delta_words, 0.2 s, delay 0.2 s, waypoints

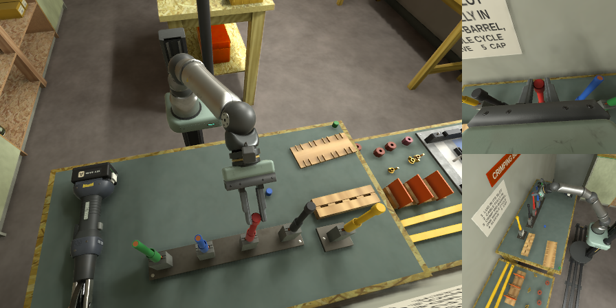R 60 532 164, 18 53 -83, -98 0 -21, 22. Base. Camera 1938, 1 85 53, 100 -1 0

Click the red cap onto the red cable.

R down 4 tipaway 0 close 6 B500500500
